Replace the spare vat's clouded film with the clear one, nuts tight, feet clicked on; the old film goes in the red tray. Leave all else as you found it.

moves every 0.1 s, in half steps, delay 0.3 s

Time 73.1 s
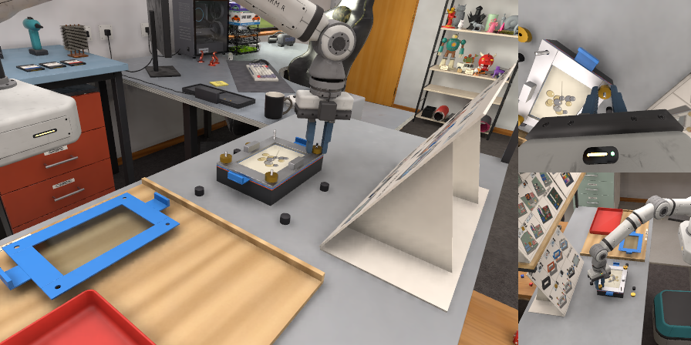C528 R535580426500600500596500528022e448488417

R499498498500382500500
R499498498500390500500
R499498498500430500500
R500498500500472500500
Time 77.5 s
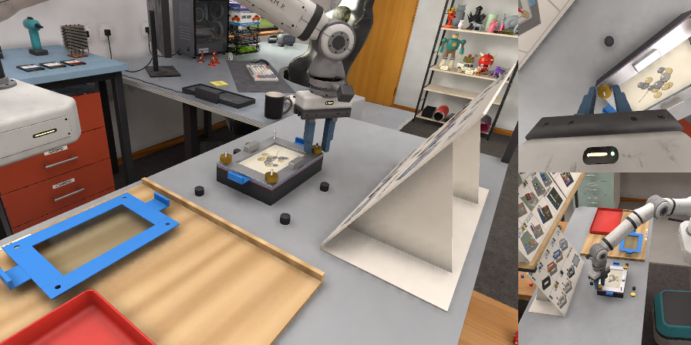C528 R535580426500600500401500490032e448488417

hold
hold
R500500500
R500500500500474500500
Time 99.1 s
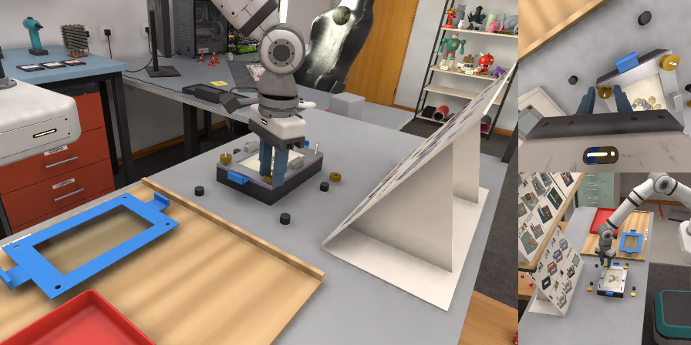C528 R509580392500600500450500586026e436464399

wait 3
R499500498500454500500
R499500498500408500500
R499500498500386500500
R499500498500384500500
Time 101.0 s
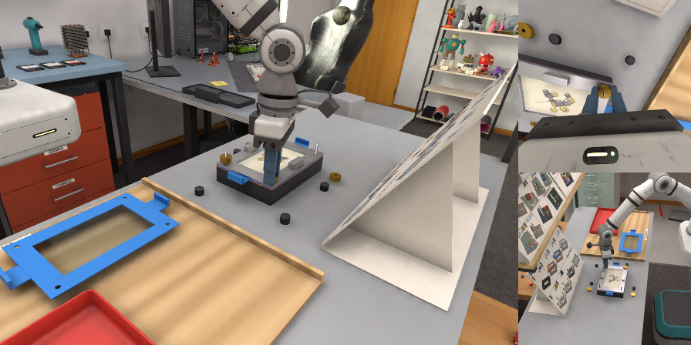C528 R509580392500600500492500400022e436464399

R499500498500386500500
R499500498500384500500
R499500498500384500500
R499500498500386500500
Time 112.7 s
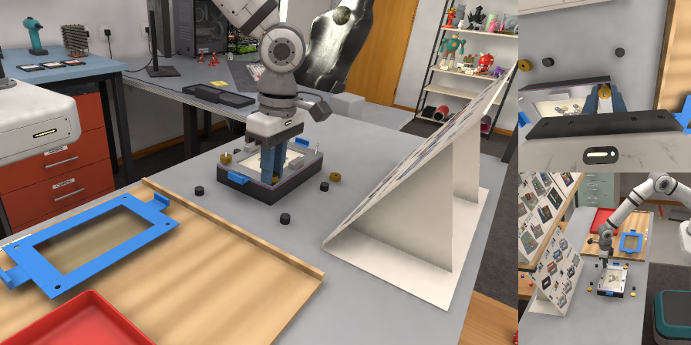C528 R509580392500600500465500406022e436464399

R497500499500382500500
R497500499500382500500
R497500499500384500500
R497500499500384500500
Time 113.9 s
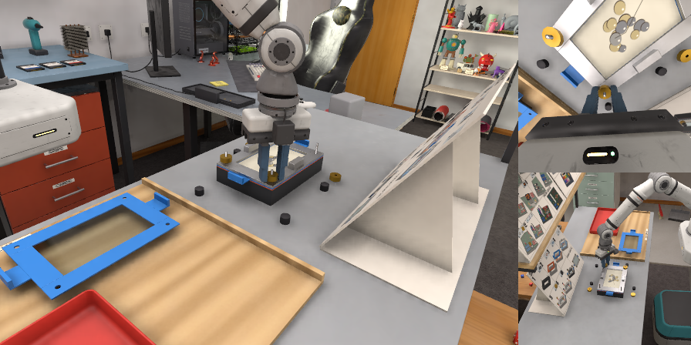C528 R509580392500600500586500551022e436464399

R499500498500430500500
hold
R501500497500496500500
hold
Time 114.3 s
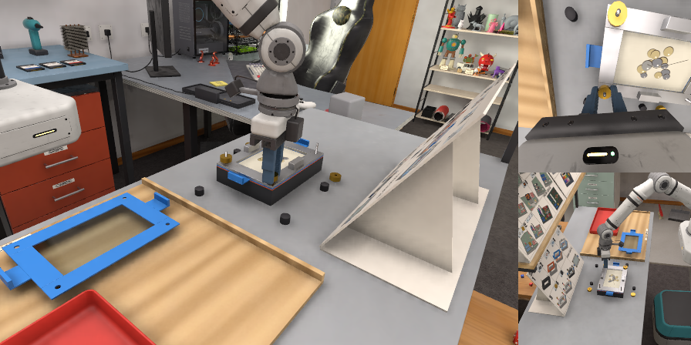C528 R509580392500600500532500595022e436464399

R501500497500500500510
hold
hold
hold
R499498503500508500500
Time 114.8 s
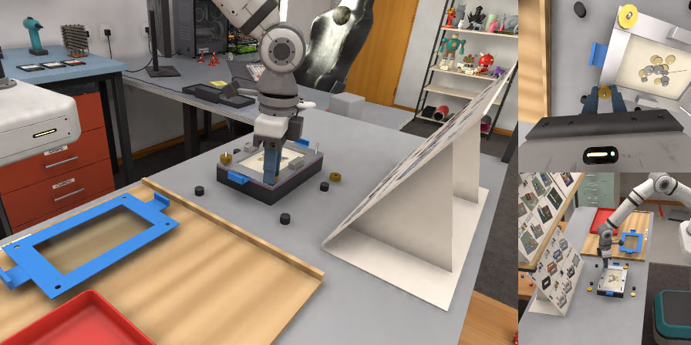C528 R509580392500600500529500596026e436464399

R499498503500548500500
R500500500500592500500
R500500500500612500500
R500500500500616500500
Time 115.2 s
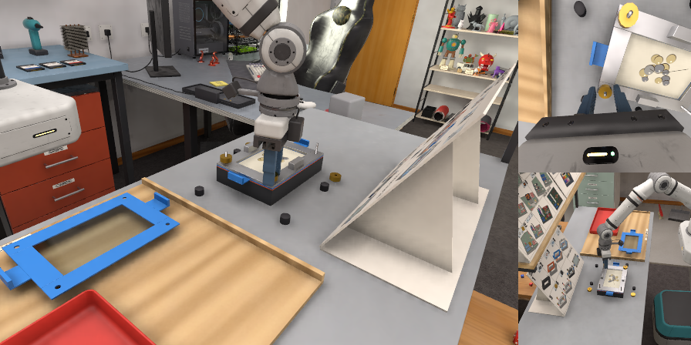C528 R509580392500600500542500591032e436464399

R500500500500618500500
R500500500498618501500
R498500501498616501500
R498498501500616500500
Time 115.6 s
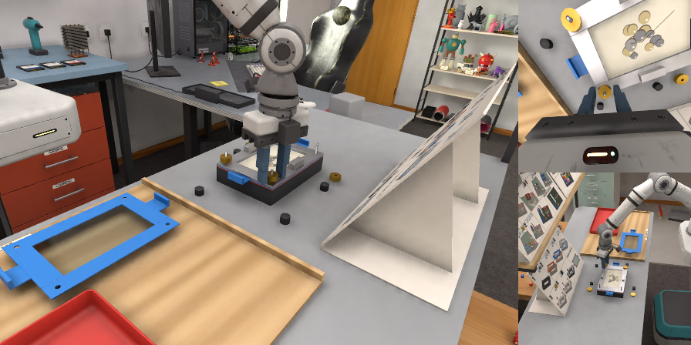C528 R509580392500600500596500529032e436464399

R500498500500616500500
R500500500500618500500
R500500500500618500500
R500500500500616500500
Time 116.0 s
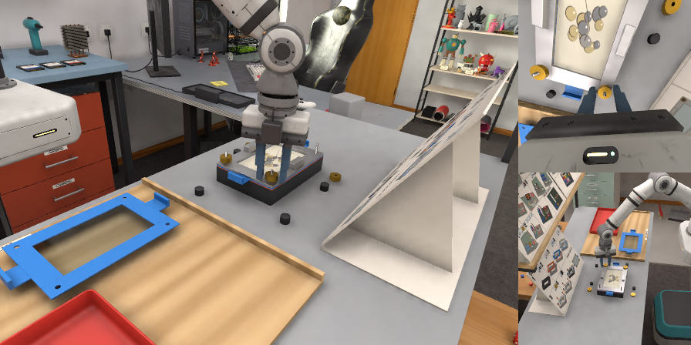C528 R509580392500600500585500447032e436464399

R500498500500616500500
R500500500500618500500
R500500500500618500500
R498500501500616500500
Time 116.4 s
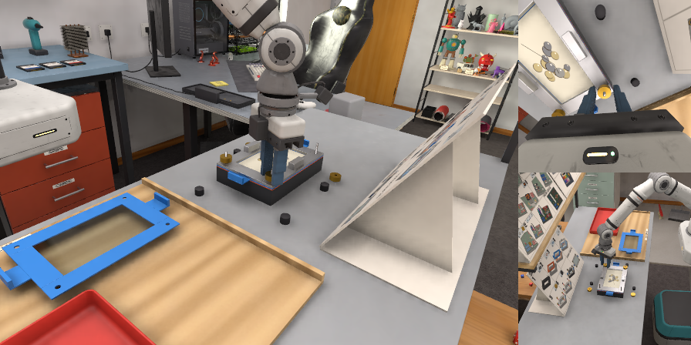C528 R509580392500600500526500403032e436464399

R500500500500616500500
R500498500500616500500
R500498500500616500500
R500500500500618500500
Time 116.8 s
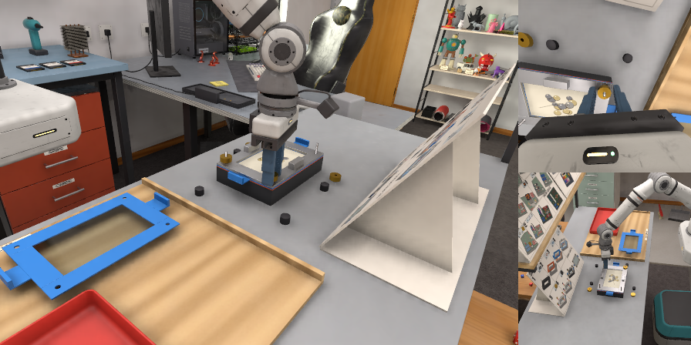C528 R509580392500600500444500417032e436464399

R500500500500618500500
R500500500500608500481
R500498500499568498500
R498500501499526498500
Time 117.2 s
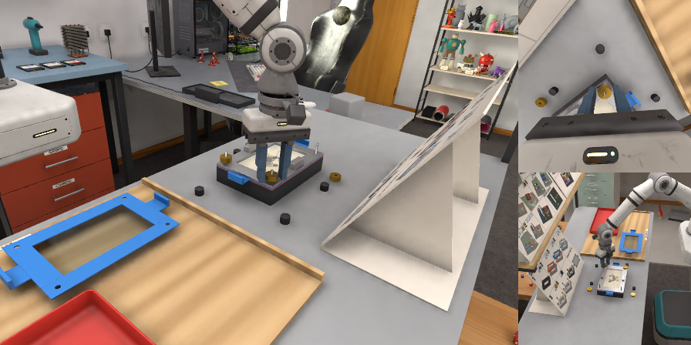C528 R509580392500600500401500489032e436464399

R498500501
hold
R500500500500500500500
hold
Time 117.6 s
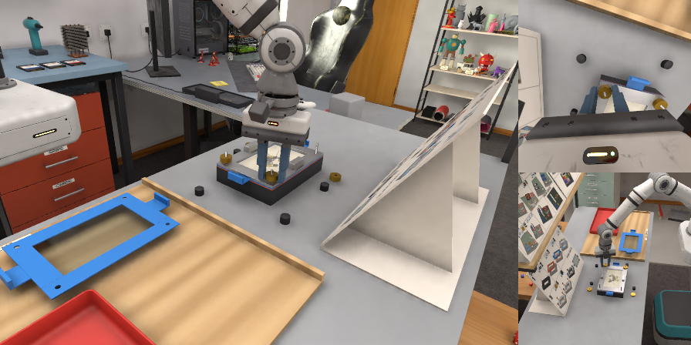C528 R509580392500600500404500530023e436464399

hold
R500500500500452500500
R500500500500404500500
R500500500500384500500
R500500500500384500500
R500500500500384500500
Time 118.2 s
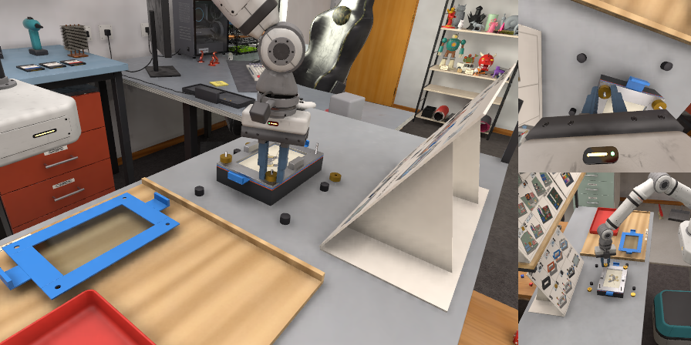C528 R509580392500600500400500507022e436464399

R500500500500384500500
R498500501500384500500
R498500501500382500500
R498500501500382500500
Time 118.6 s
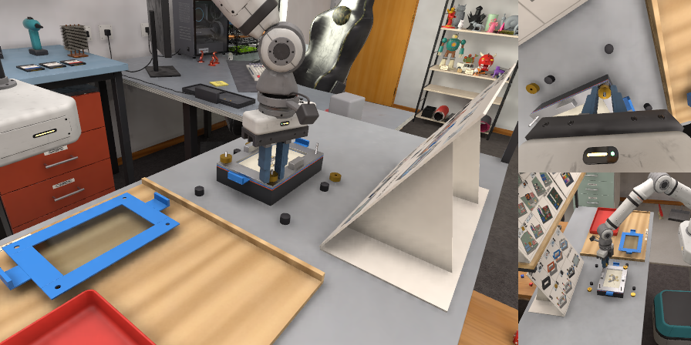C528 R509580392500600500429500430022e436464399

R497500499500384500500
R497500499500384500500
R497500499500382500500
R499500498500382500500
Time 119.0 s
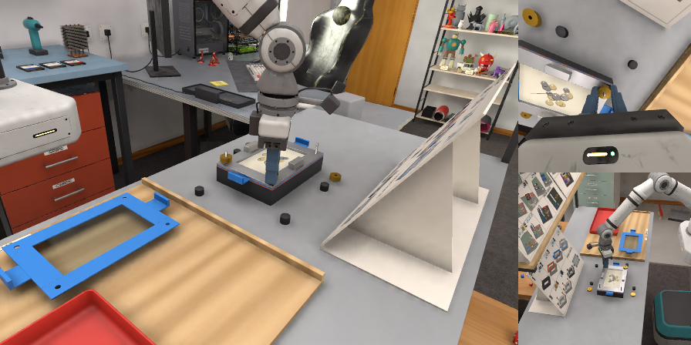C528 R509580392500600500517500401022e436464399

R499500498500384500500
R499500498500384500500
R499500498500382500500
R499500498500382500500
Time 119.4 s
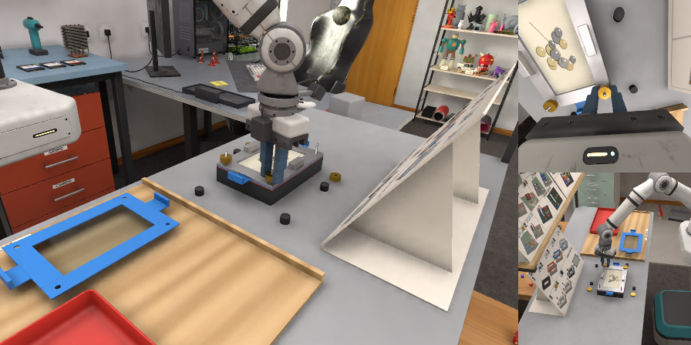C528 R509580392500600500580500440022e436464399

R499500498500382500500
R499500498500384500500
R499500498500384500500
R499500498500384500500
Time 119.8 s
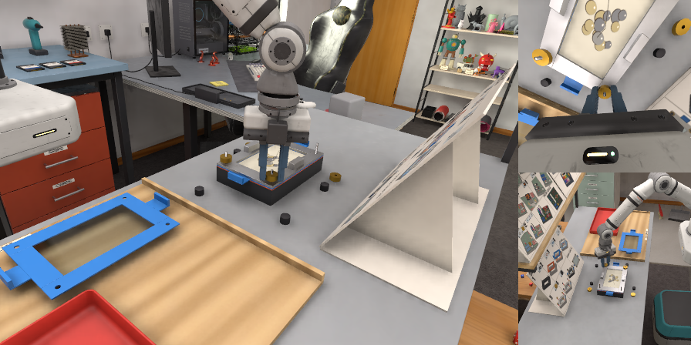C528 R509580392500600500598500521022e436464399

R499500498500390500500
R500498500500430500500
R500496500500474500500
R500494500
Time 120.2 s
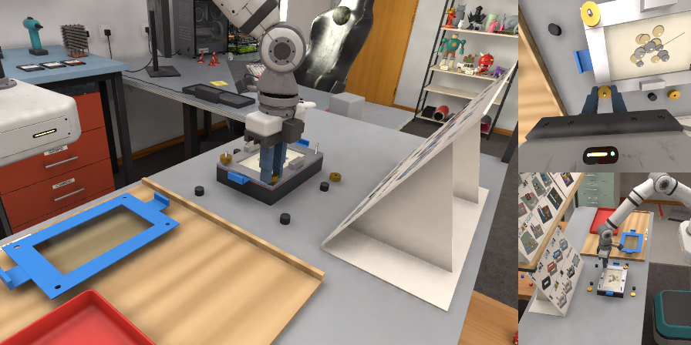C528 R509580392500600500549500587022e436464399

R500496500
hold
hold
R500490500500506500500
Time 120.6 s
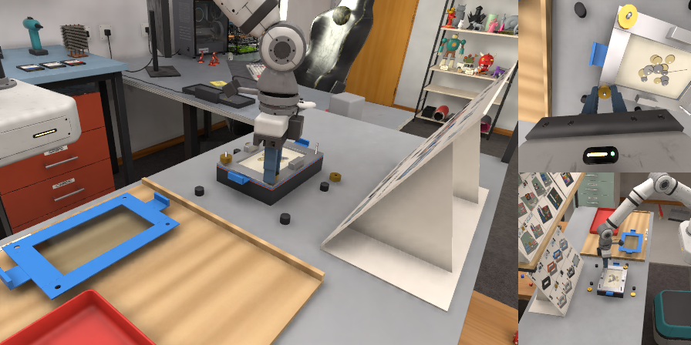C528 R509579392500600500530500595022e436463400

R500480500500514500500
R500472500500536500500
R502468499500558500500
R507470496500572500500
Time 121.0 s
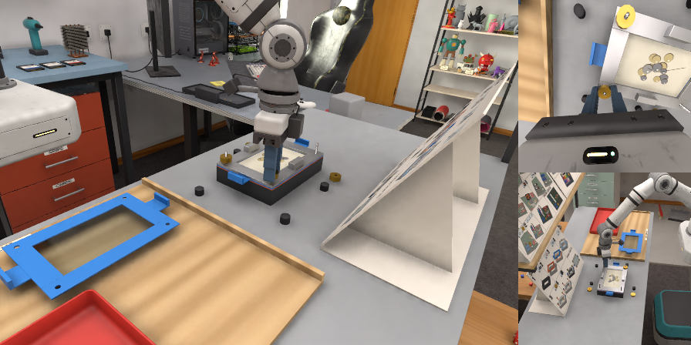C528 R509577392500600500534500594022e435462400

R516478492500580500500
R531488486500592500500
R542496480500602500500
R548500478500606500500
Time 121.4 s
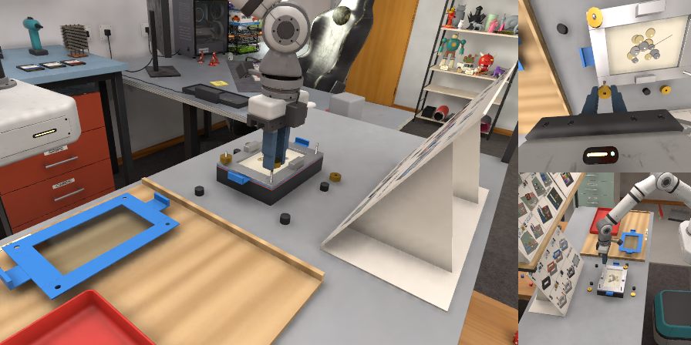C528 R510571391500600500575500566022e434461399

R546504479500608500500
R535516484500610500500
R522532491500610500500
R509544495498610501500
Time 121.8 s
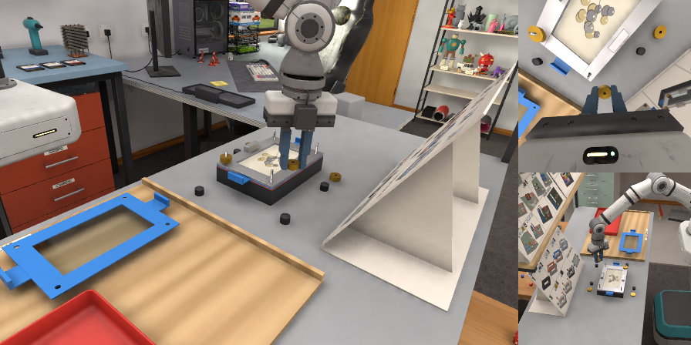C528 R520571386500600500600500496022e439468397

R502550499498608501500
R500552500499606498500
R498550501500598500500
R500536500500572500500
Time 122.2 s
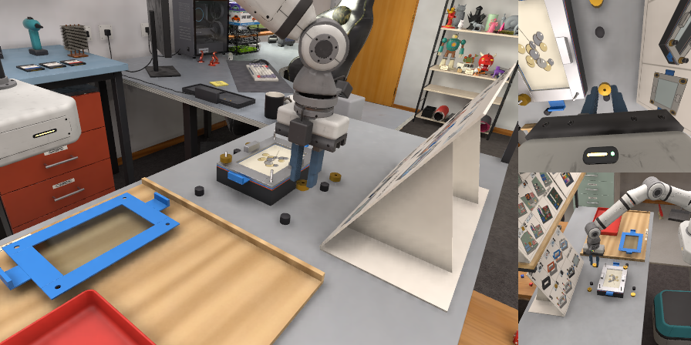C528 R523580385499600500566500425021e443475396

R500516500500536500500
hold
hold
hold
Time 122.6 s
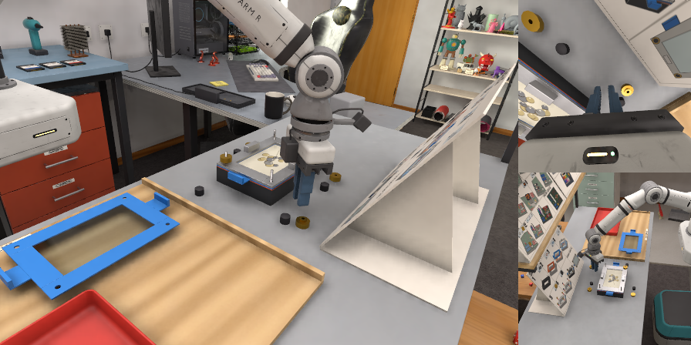C528 R523587385500600500520500402013e445479396

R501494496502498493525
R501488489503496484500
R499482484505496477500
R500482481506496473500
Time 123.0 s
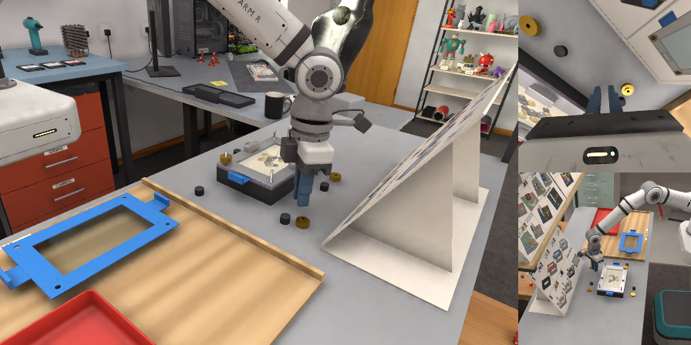C528 R523587385501600501520500402013e444478395

R501488483508496472500
R499494485506496473500
R500498487506496475500
R500500487506496475500
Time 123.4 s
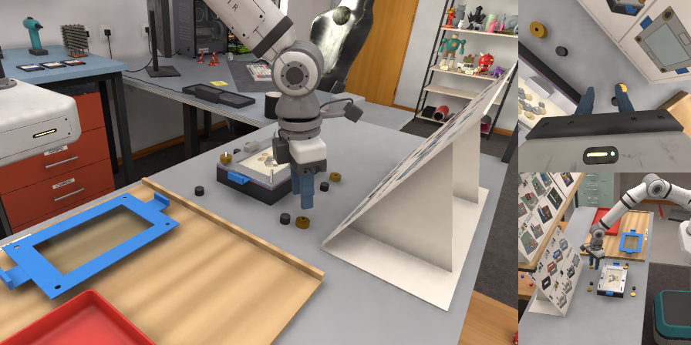C528 R523584381520598505523500403038e439470392

R501500485506496475500
R499498485507496477500
R499498485507496477500
R500498487506494475500
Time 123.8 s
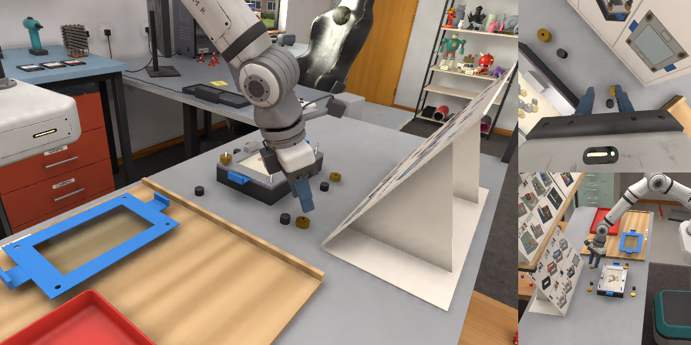C528 R523584378539591511526500404038e435466388

R502500487506494475500
R502498487507496477500
R501498489506498481500
R501498491505500484500
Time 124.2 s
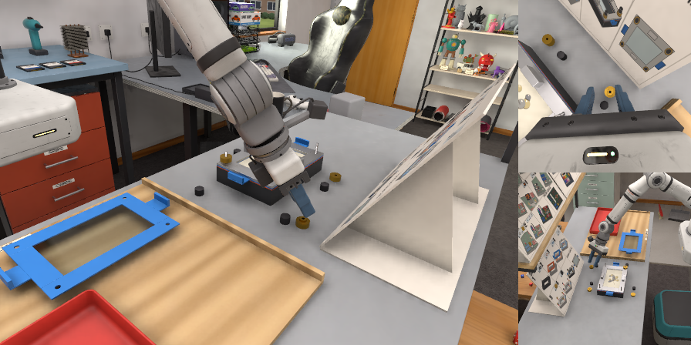C528 R523584376552584516529500404038e433465384

hold
hold
hold
hold
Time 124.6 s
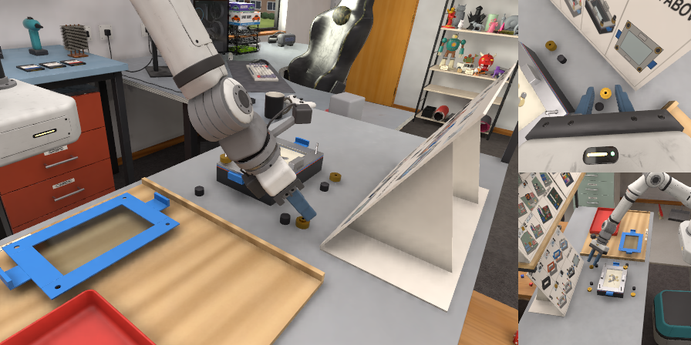C528 R523584374561577519530500405038e433465381

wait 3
R500508500
R500516500
R500522500500498500500
R502522499
R500520500
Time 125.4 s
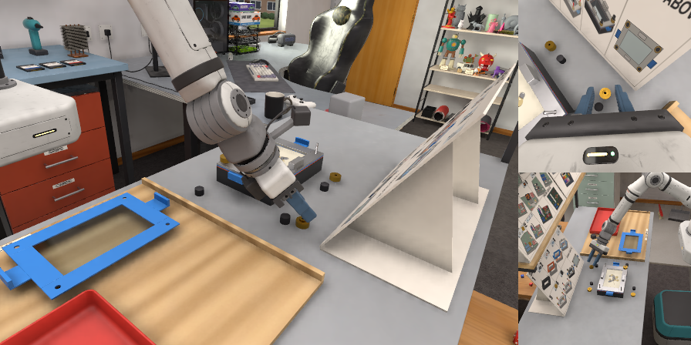C528 R523585374561577519530500405038e434466381

R500516500
R500508500
hold
R500500500
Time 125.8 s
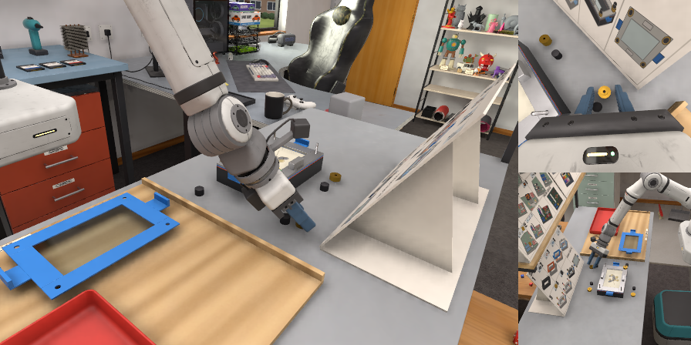C528 R523590374561577520531500405038e435469380

R500500500499500498475
hold
hold
hold
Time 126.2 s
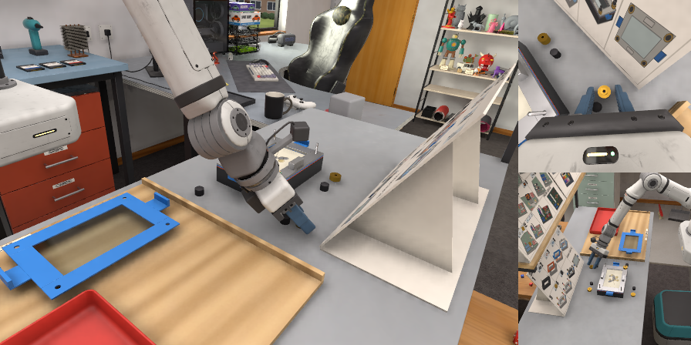C528 R524590373562576519531500405034e436470380

hold
hold
hold
hold
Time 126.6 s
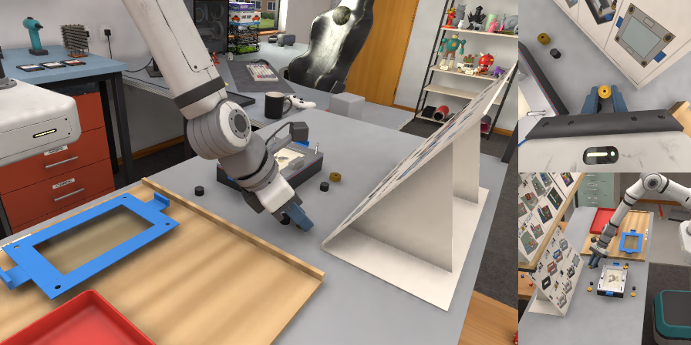C528 R524590373562576519531499405024e436470380

R498476501
R498454501501498502500
R495446497499496504500
R489456493497496511500
R479474488494496519500
R471490482492496526500
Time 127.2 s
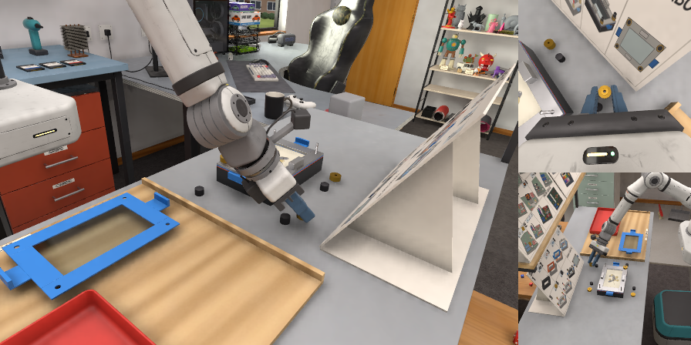C528 R523583373560577520532500405024e433465381

R465498476489496531500
R462500473487496536500
R460500473487496536500
R458500474487498536500
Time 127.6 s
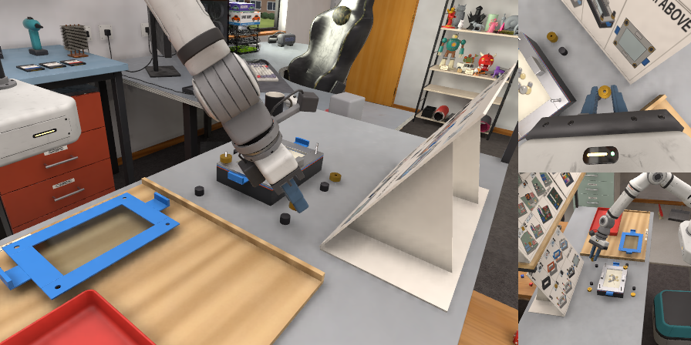C528 R518579370545587517535501406024e430461381

R458500474484498535500
R460498473484496535500
R460500475485496537500
R460500473485496537500
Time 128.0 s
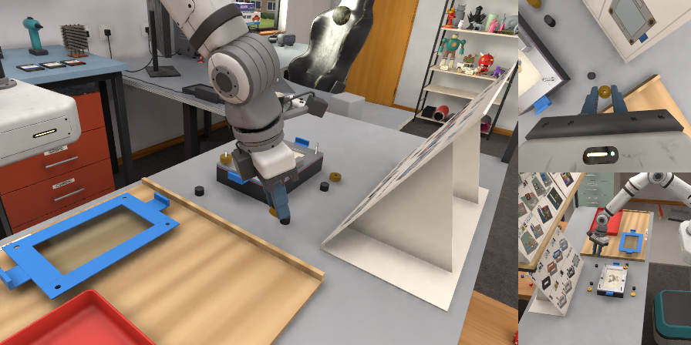C528 R508579363518598507537500407024e430461382

R460500473485496537500
R460498475486496534500
R458500476486496534500
R458500476484496535500
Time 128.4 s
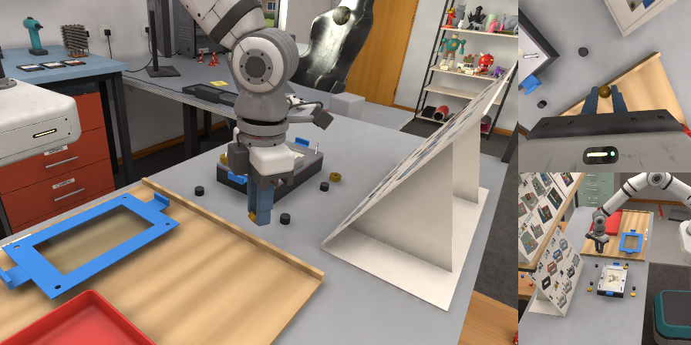C528 R501579358496600498539500408024e433464382

R460500475484498535500
R460500475484496535500
R460498473484496535500
R460498473482496535500
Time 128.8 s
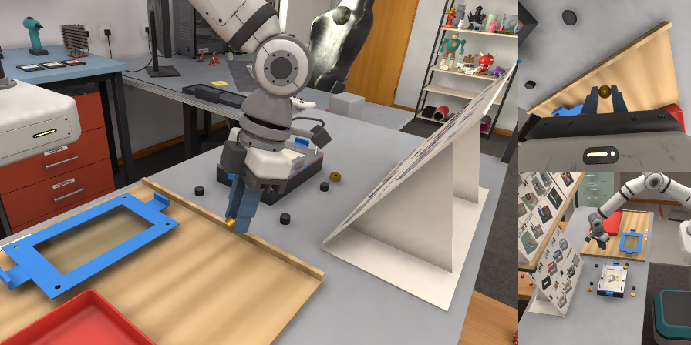C528 R492579353472595487541500409024e436469383

R460498475482496535500
R463502476483496533500
R471514482483498531500
R482526489485498530500
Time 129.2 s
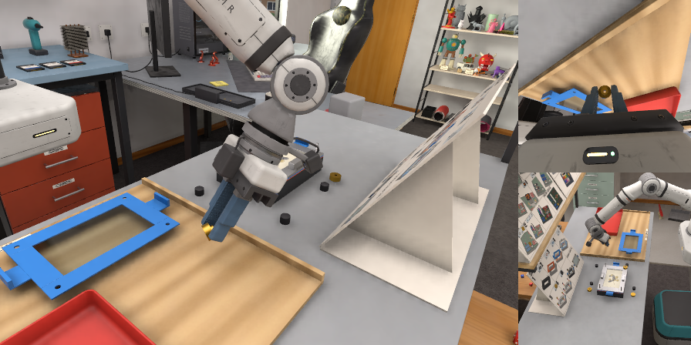C528 R484578347449583475544500410024e440476383

R492528496489498525500
R497524499492498515500
hold
R498504501499500503500
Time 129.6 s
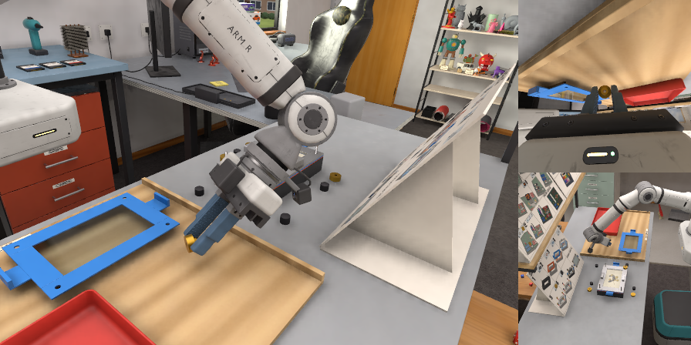C528 R480583345434567467545500411024e446488384

hold
R500500500
hold
hold
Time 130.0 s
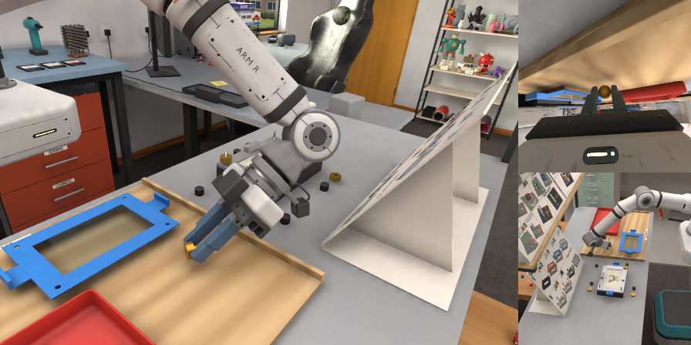C528 R479585345432564465546500411024e447491384

hold
R500506500499498498500
R500512500
R500514500501498497500
R500514500
hold
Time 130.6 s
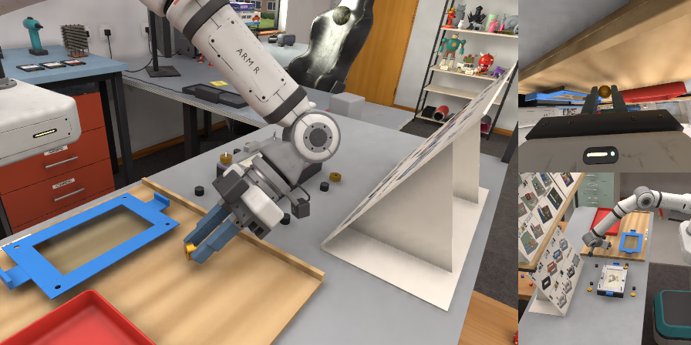C528 R479585345433565465546500411024e447491384

hold
hold
R500502500499500498514
hold
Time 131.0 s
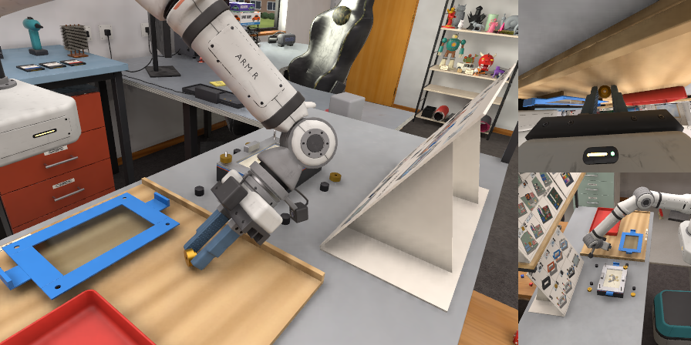C528 R479587345433565465547500412024e447492384

hold
hold
hold
hold
R500492500503500497500
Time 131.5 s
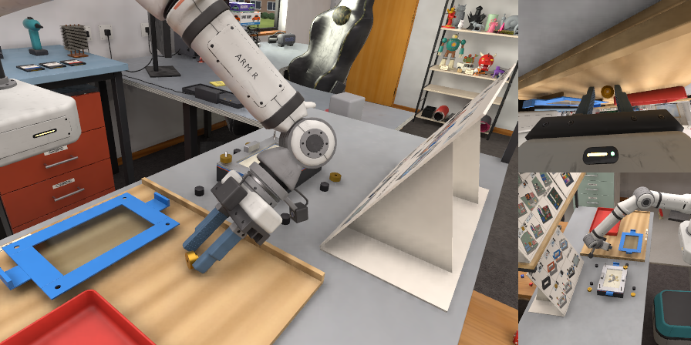C528 R479588345434566464547499412038e447492384

R500480500507500489500
R498472501511500482500
R498474501513502475500
R500482500515502470500
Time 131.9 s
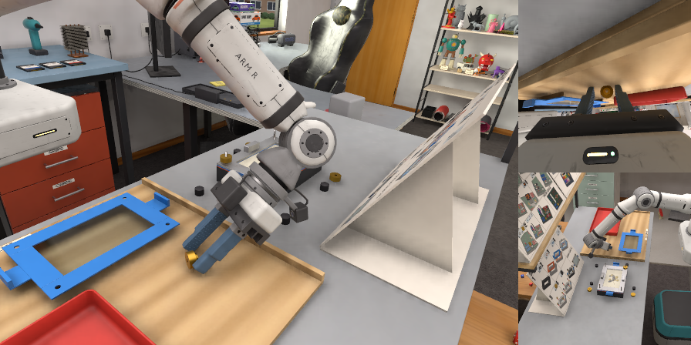C528 R480587345435568465547500412038e446488384

R500490500517500469500
R499496498517500469500
R499500498517500467500
R500500500517500467500
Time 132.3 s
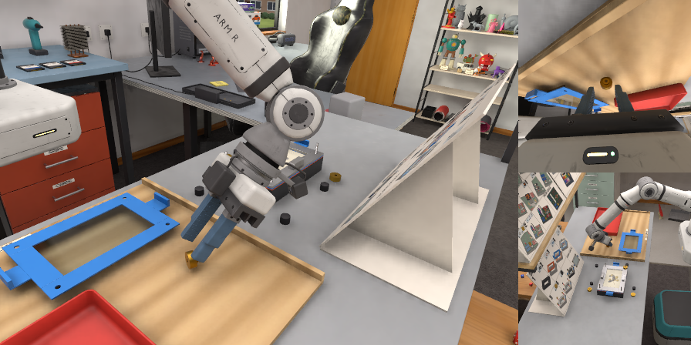C528 R479582345449582473546500411038e439475381

R498498501517500469500
R498500501517500469500
R500500500517500469500
R498500501517500469500
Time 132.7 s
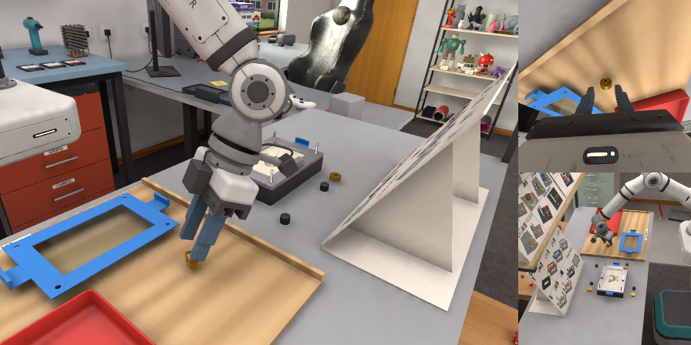C528 R479582345470594484546499411038e431464378

R498498501517500469500
R497500499518500467500
R499498498518500467500
R500500500517500469500
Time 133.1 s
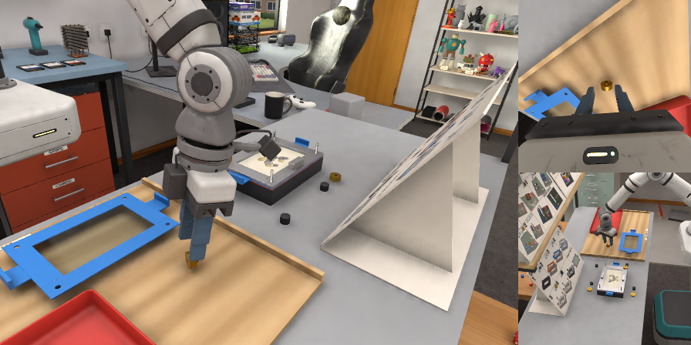C528 R479583345492600496546500411038e424457374

R500500500517500469500
R498500501517500469500
R497498499517500467500
R498498501517500467500
